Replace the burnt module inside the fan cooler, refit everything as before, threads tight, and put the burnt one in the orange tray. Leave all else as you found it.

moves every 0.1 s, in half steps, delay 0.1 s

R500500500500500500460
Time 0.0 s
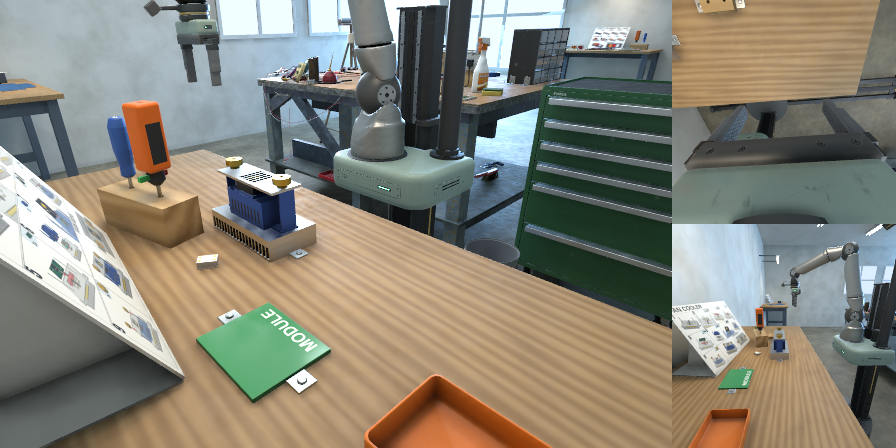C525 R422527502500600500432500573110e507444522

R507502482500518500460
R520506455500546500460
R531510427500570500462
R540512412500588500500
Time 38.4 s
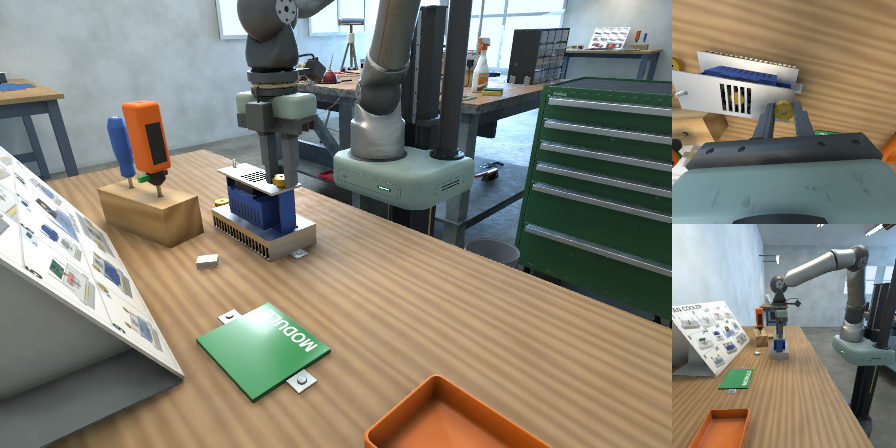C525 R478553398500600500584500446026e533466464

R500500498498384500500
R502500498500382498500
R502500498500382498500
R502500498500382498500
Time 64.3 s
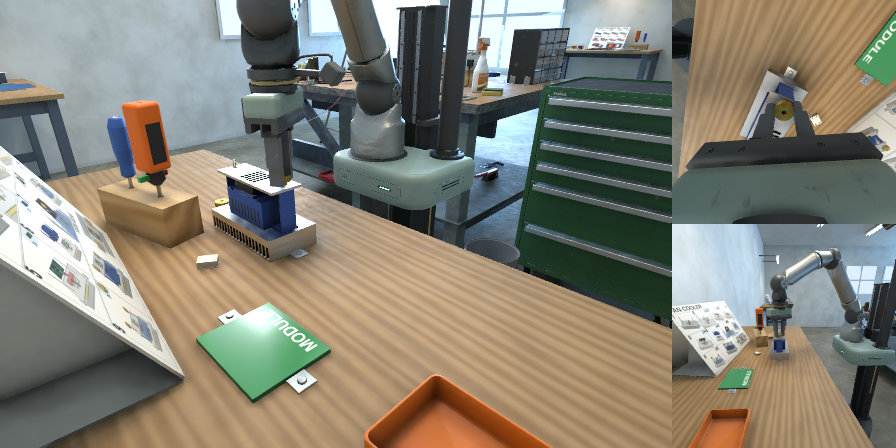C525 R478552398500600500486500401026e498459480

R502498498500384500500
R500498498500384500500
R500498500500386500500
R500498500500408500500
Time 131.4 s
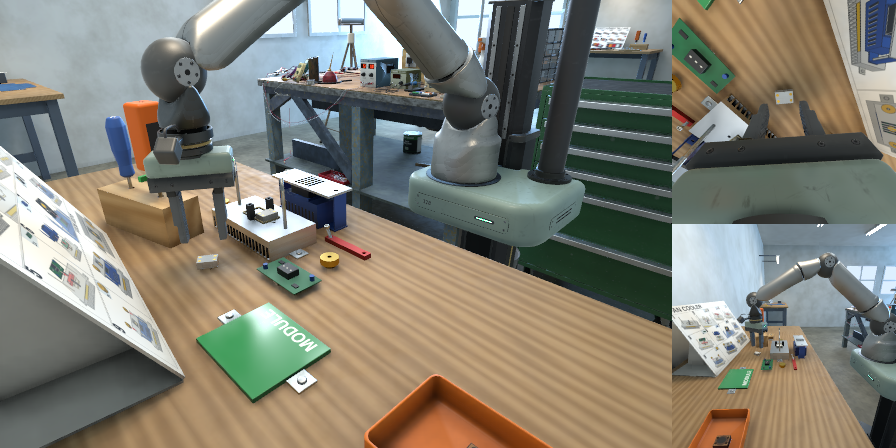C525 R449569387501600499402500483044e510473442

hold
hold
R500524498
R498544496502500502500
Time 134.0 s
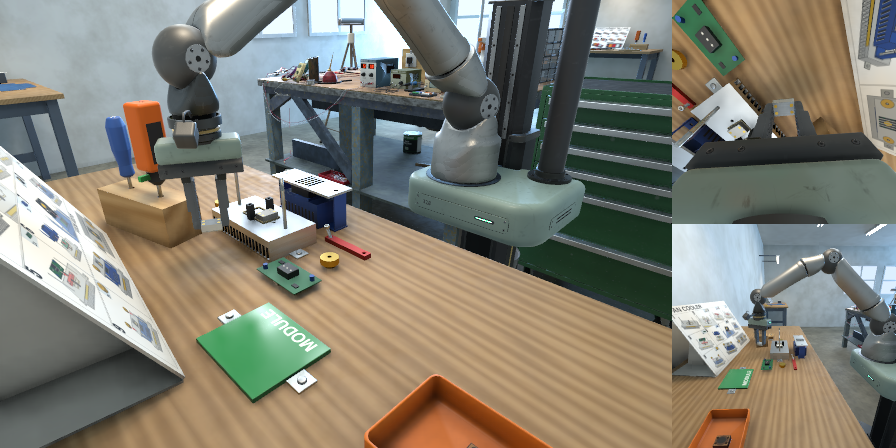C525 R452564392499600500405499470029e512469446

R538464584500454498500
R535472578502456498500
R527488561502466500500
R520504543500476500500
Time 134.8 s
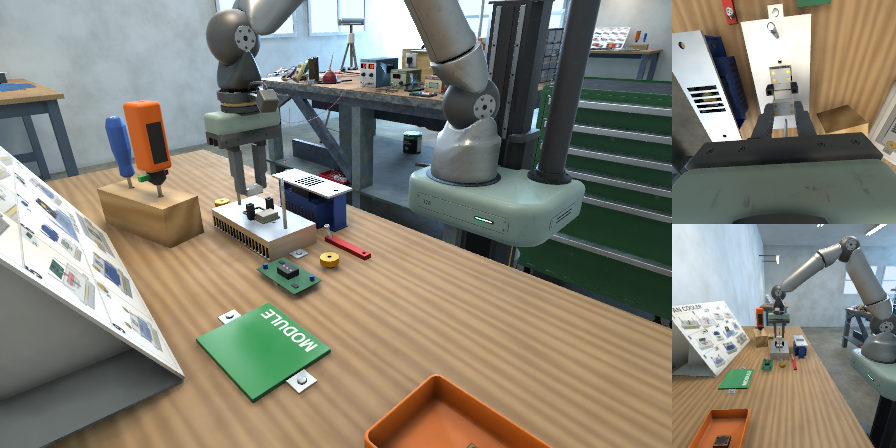C525 R462561415500600500426500432029e523456463

hold
hold
R500514500
R500528500
R500532500
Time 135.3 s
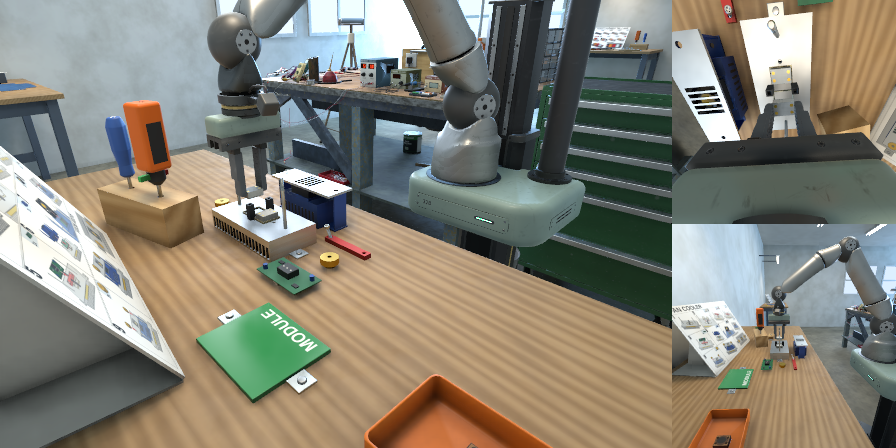C525 R462563415500600500426500432029e522456463

R500528500
R500522500
R500514500
R500506500
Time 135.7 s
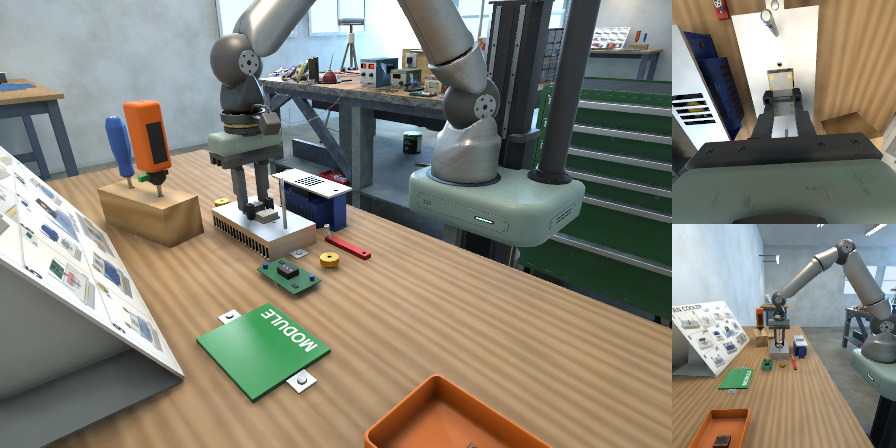C525 R462569415500600500426500432029e519458461

hold
hold
R500502502500500500511
hold
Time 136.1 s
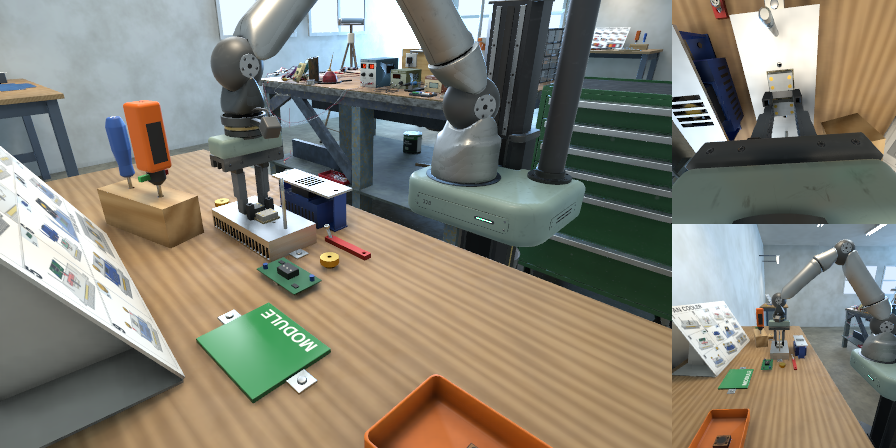C525 R462570415500600500426500432040e519458461

R500500500
hold
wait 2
R500474500
R500446500
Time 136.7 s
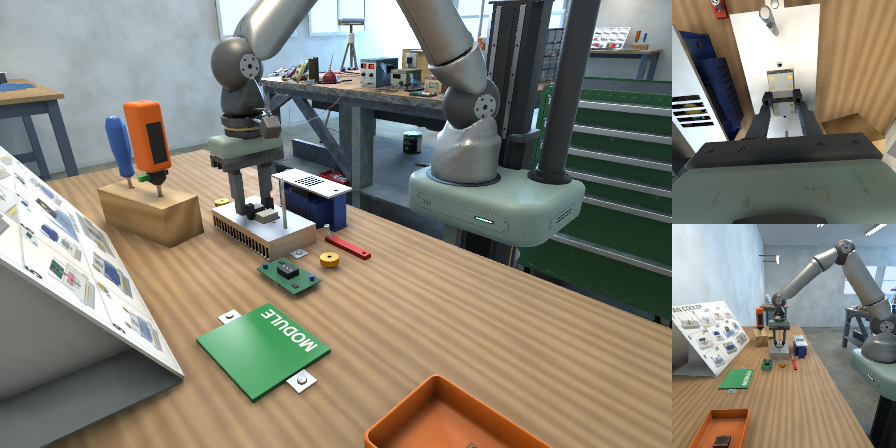C525 R462569415500600500426500432040e519458461

R504430498
R508424494
R523426489
R537436484
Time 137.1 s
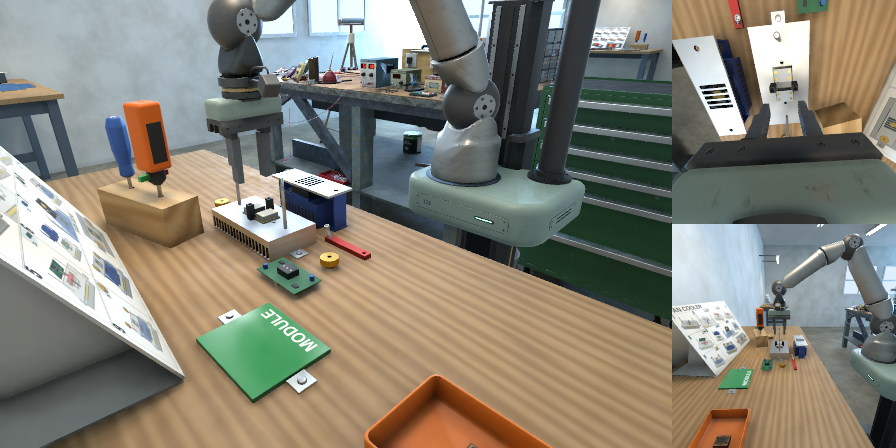C525 R464553414500600500426500432040e526454464

R553456472
R568474465
R584490458
R594504454
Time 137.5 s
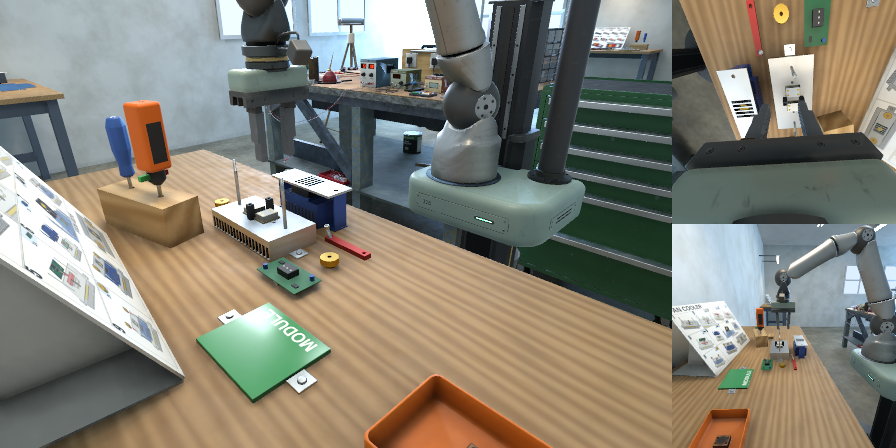C525 R477545408500600500426500432040e536449464

R594516452
R586524456
R572538463
R559552471
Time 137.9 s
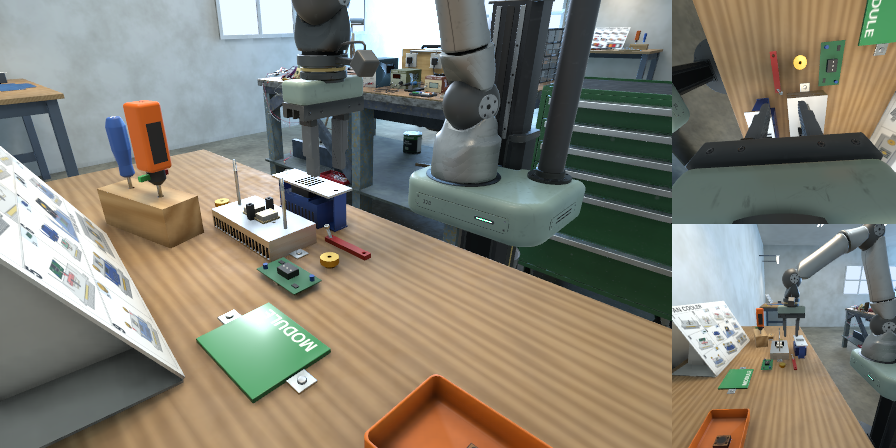C525 R498550396500600500426500432040e544447461

R541564480
R527568487
R512560495
R504544498
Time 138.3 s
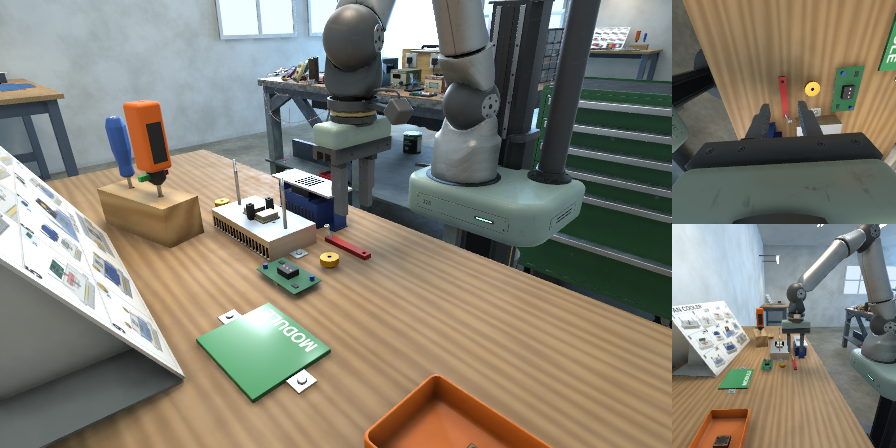C525 R505563393500600500426500432040e541449457

R502524500
hold
hold
hold
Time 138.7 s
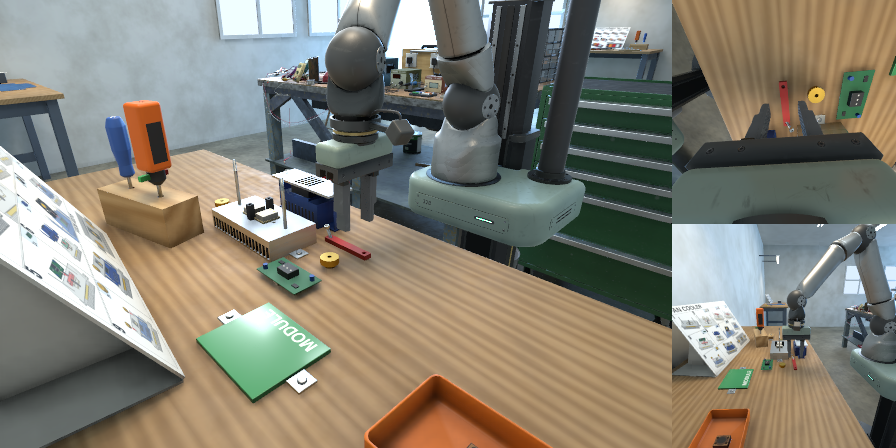C525 R505568393500600500426500432040e538451454

R500516500500500500487
R500532498
R498540498
R498540502
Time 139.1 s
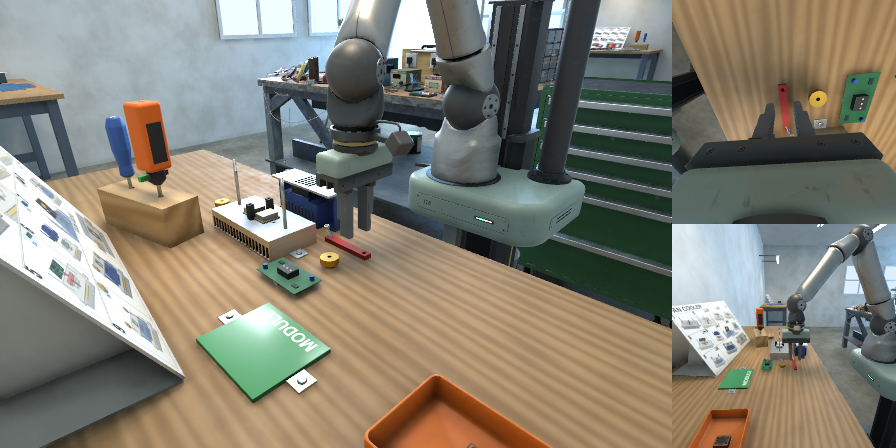C525 R505572393500600500426500432027e536452453

R500536502
R500530500
R500516500
hold
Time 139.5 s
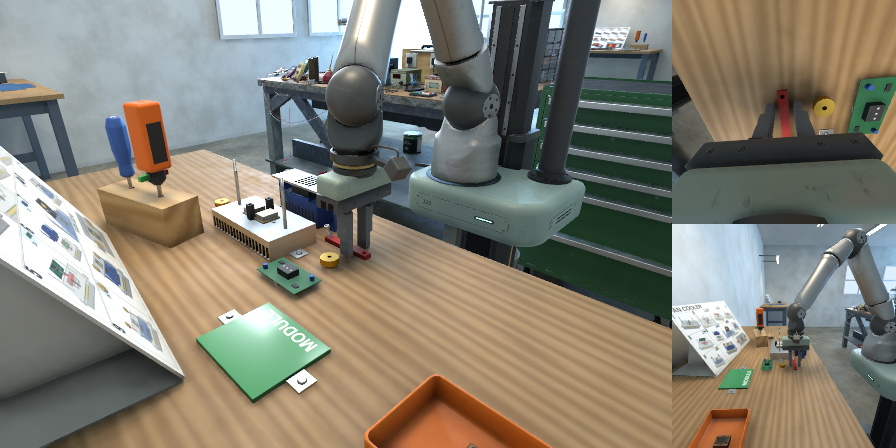C525 R505580393500600500426500432027e532455449

R500500500
hold
R500500500500500500473
hold
hold
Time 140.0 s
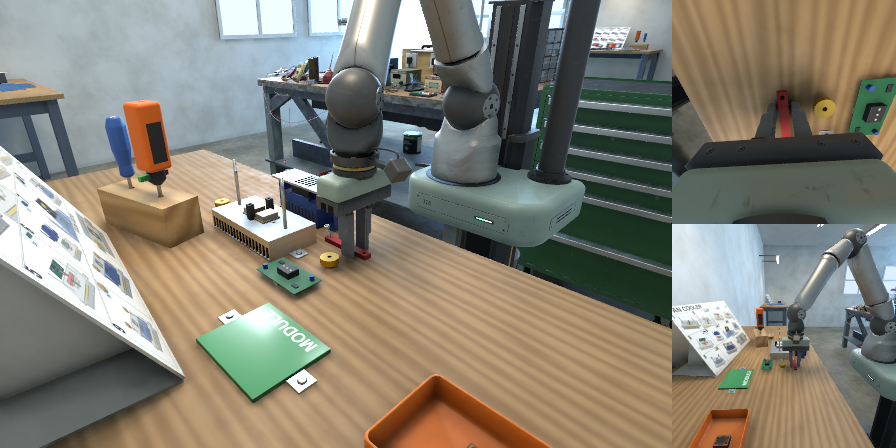C525 R505580393500600500426500432013e532455449

hold
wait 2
R500478500
R500456500
R500444500
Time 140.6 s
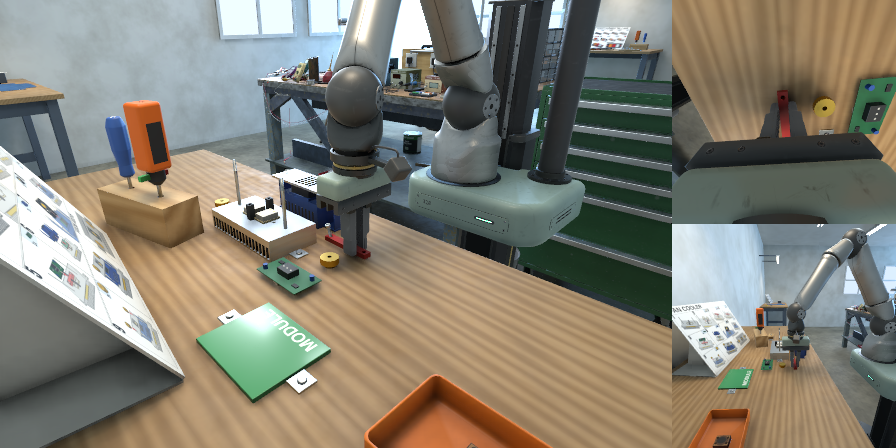C525 R505578393500600500426500432013e533454450

R500434498
R500410500
R498390502
R488388505
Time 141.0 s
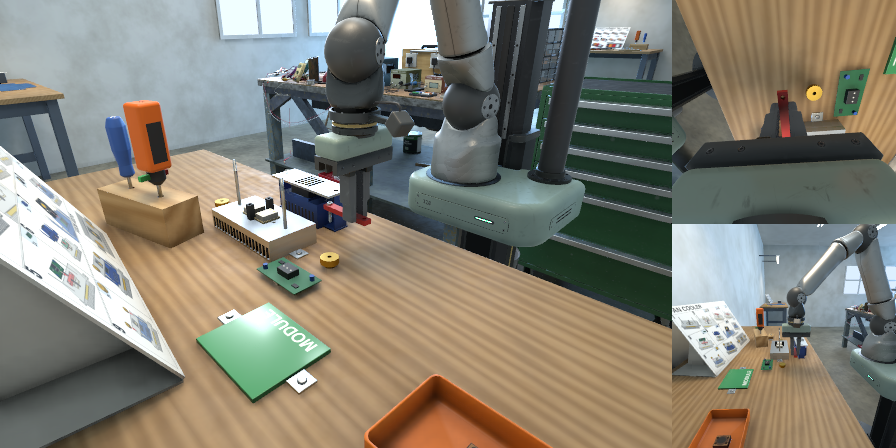C525 R505562393500600500426500432013e540449456

R476396509
R457406516
R441418523
R423434531
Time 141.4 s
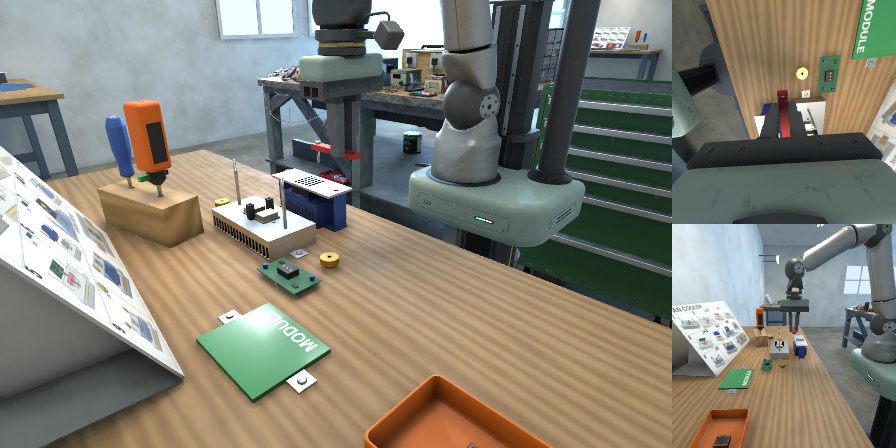C525 R500538395500600500426500432013e549446463

R410448534
R410470534
R418492532
R433520525
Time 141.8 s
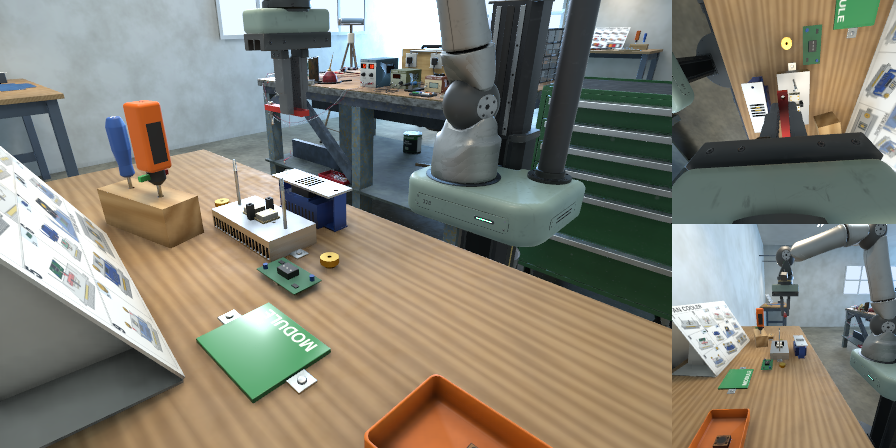C525 R481527403500600500426500432013e544447464

R449546520
R469576511e460516500
R486598505e460518496
R492610504
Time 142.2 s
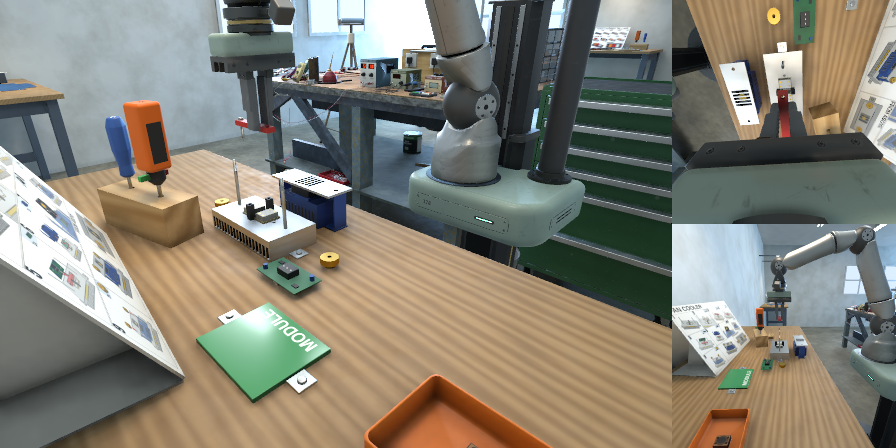C525 R470536407500600500426500432013e534450464

R498608500
R502584500
R502556500
R500528500
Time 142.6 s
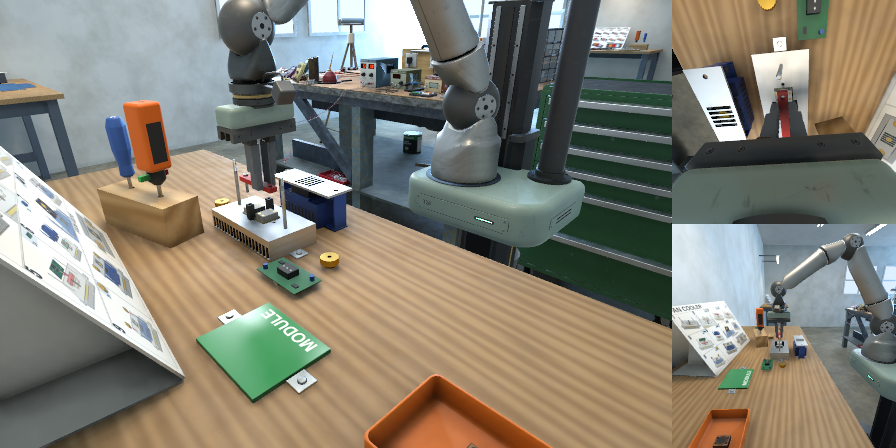C525 R469559407500600500426500432013e526455461

hold
R502500500
hold
hold
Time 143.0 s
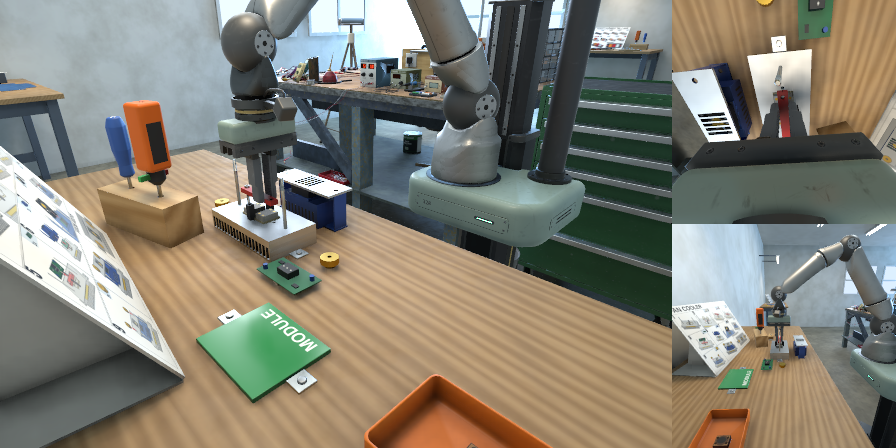C525 R469562407500600500426500432013e525456460

hold
R500508500
R498516500
R498518500
R500512500
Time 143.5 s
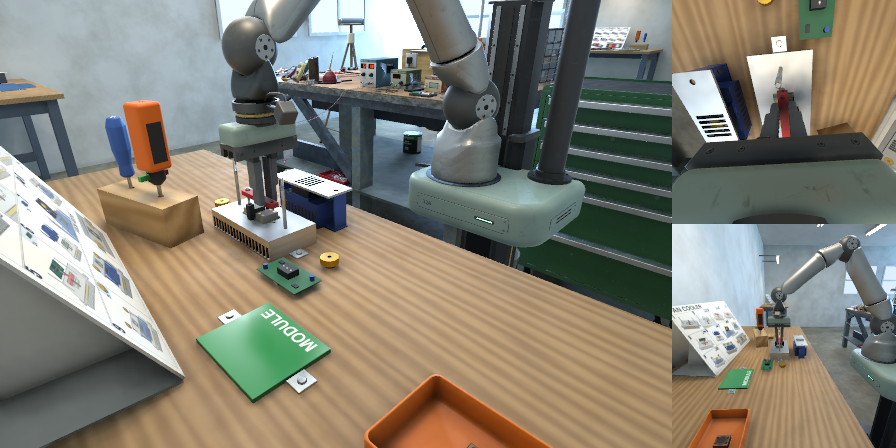C525 R469564407500600500426500432013e524456460

R500508500
R500506500
R500508500
R502508500
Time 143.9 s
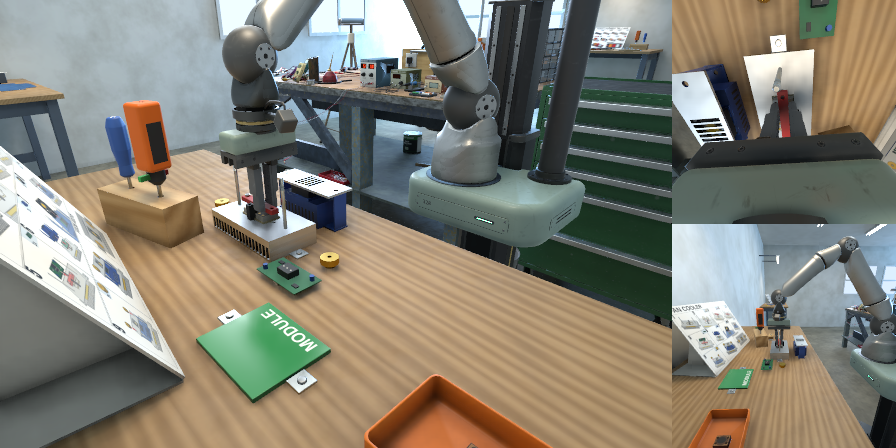C525 R469566407500600500426500432013e523457459

R500506500
hold
hold
hold
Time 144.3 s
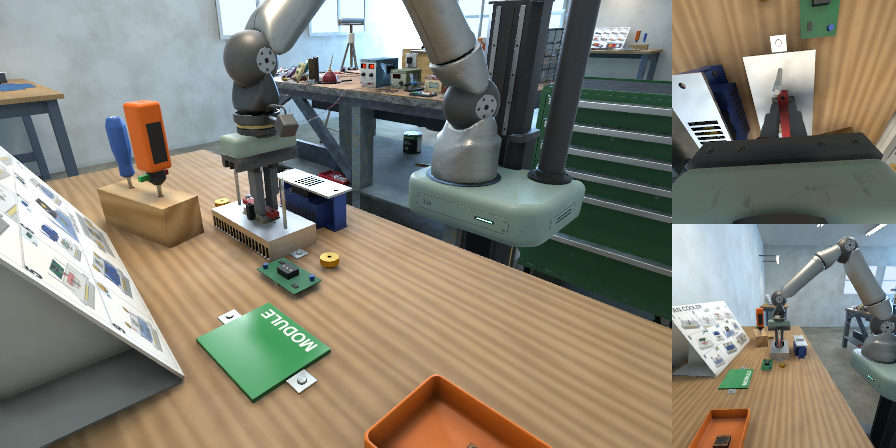C525 R469568407500600500426500432013e522457459

R500500500500500500514
hold
hold
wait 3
R500472500
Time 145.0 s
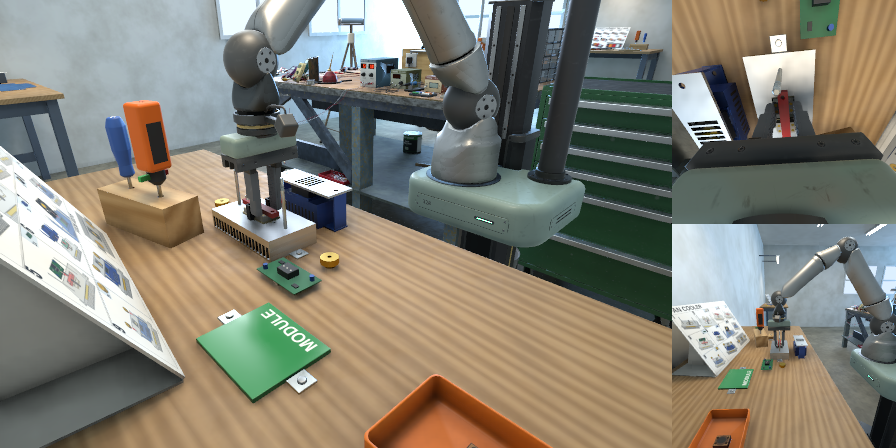C525 R469568407500600500426500432027e522457459

R500442500
R498420502500502500500
R494412506500506500500
R485412511500512500500
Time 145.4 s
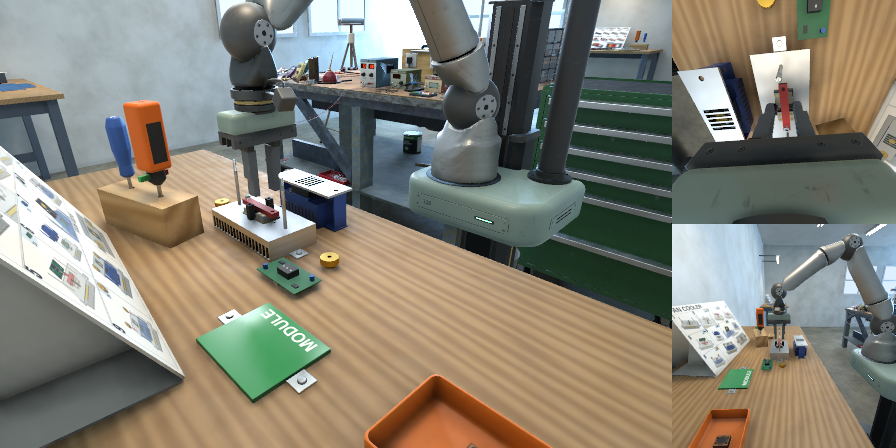C525 R469557408500600500426500433027e527454461

R477420515500520500500
R465434520500528500500
R459448526500534500500
R450462534500540500500
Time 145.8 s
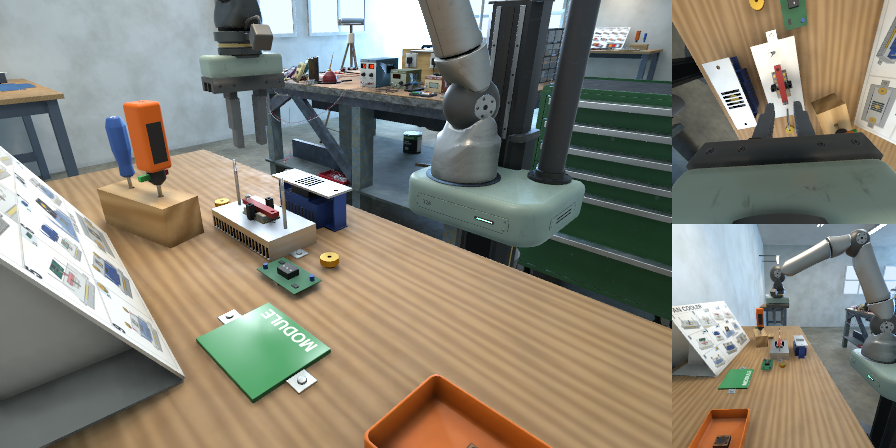C525 R464539411499600500417500445027e531451464

R442474539500548498500
R432490545500556498500
R424502549500562500500
R416514554500570502500
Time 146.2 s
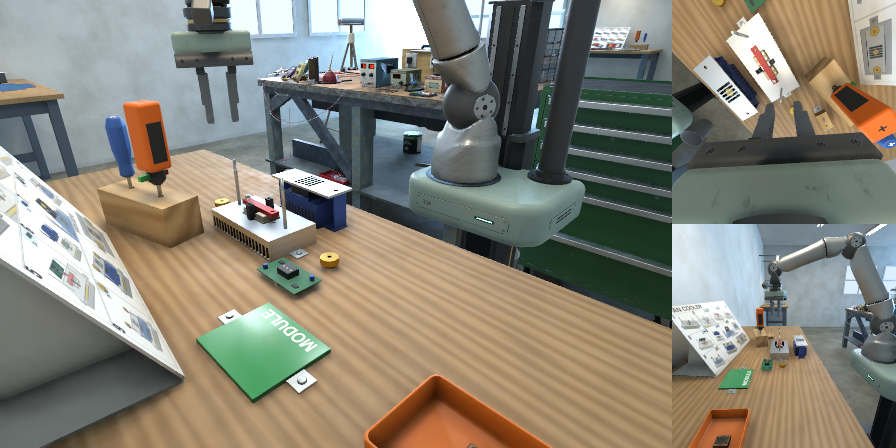C525 R451533420500600500402500478027e527454464

R411526558500574500500
R413536558500572500500
R420544554500568502500
R430554547500560502500
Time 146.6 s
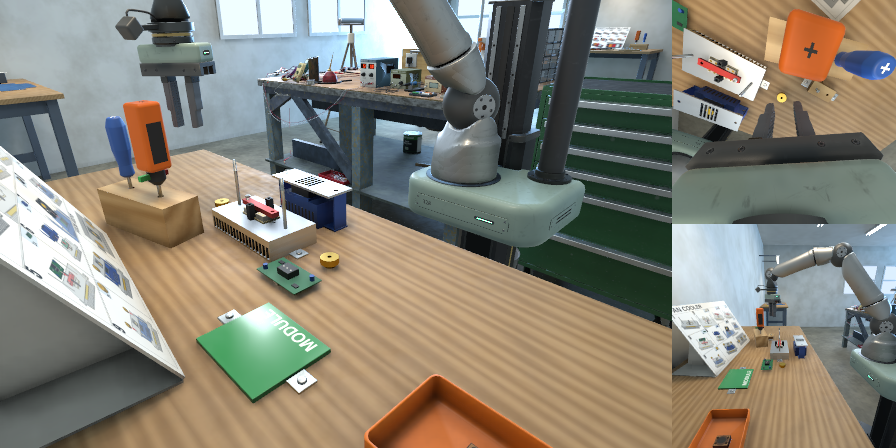C525 R432538432501600500406501533027e515461464

R440564539500550500500
R453576530500538500500
R465584522500528502500
R477586513500518502500
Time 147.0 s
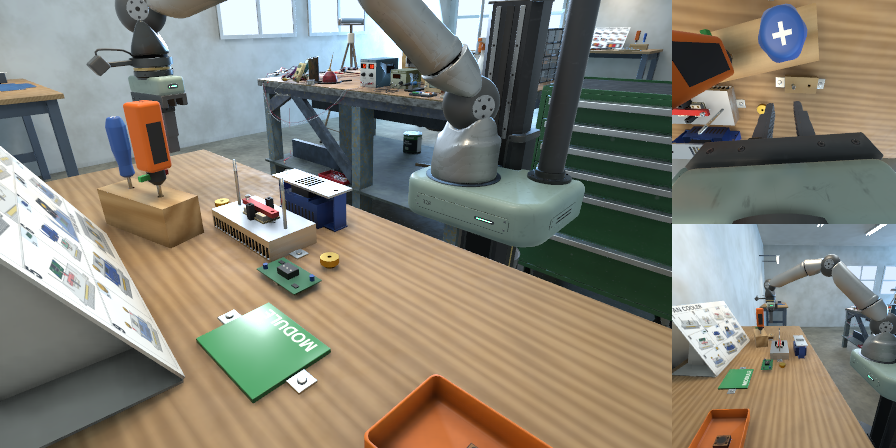C525 R419552441500600500426501567027e503471463

R488580507500510500500
R496564504
R500546502
R502524500
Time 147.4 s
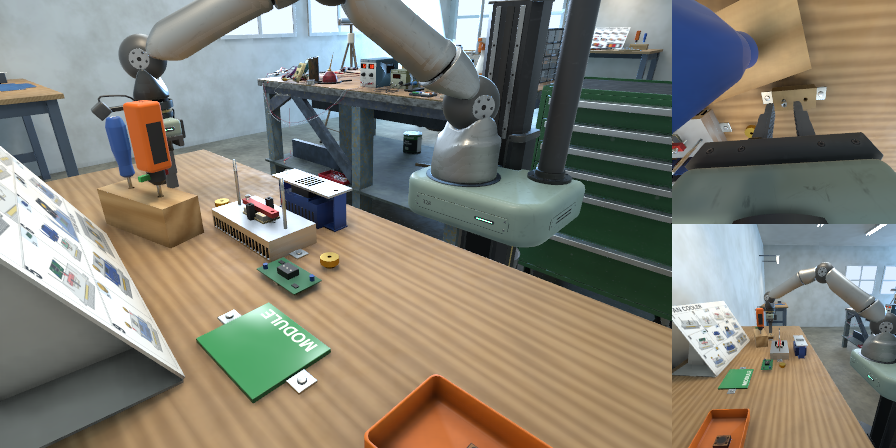C525 R415569444500600500432500574027e497478463

hold
hold
hold
R500500500500500500473
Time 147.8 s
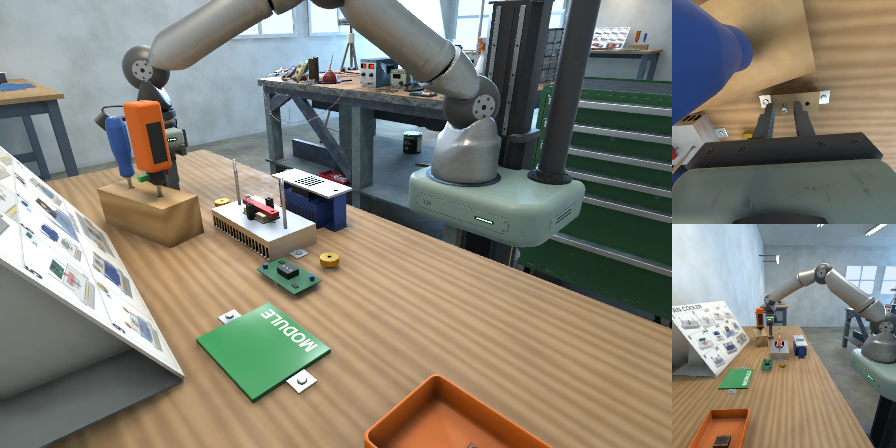C525 R415573444500600500432500573027e497479462

hold
hold
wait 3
R500478500
R500454500
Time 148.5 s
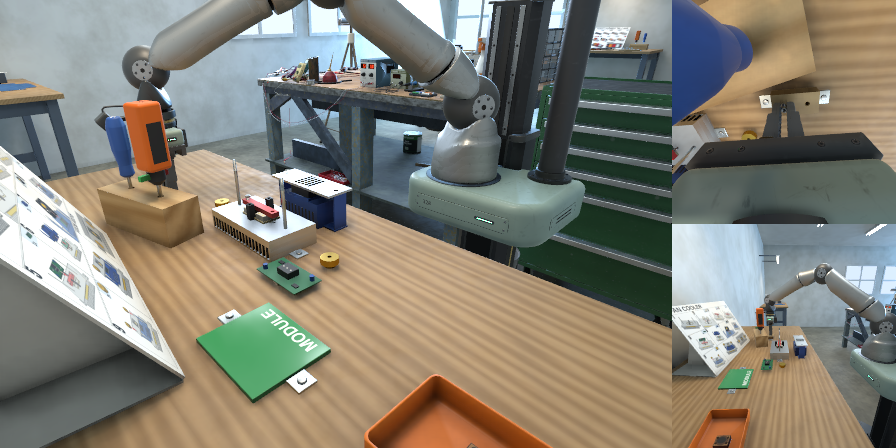C525 R415573444500600500432500573008e497479462

R502438498
R504432496500496500500
R512424491500490500500
R523422485500482500500
